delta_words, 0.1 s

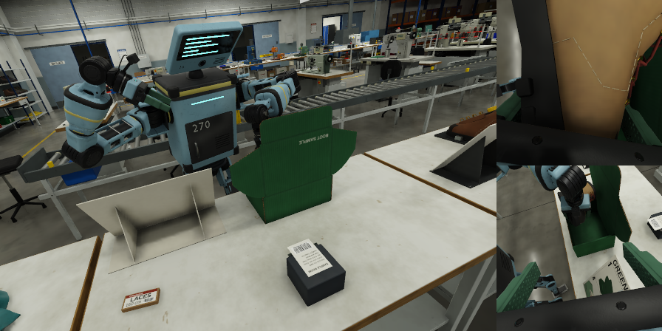R -288 149 782, 76 61 22, 27 1 -96, 110. L 55 437 891, 26 96 14, 17 10 -98, 95. Base. Camera 636, -5 46 89, 99 12 0

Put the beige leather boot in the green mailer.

R up 1 tipaway 0 L left 20 down 27 near 8 tipnear 1 cw 5 tipleft 1 close 9
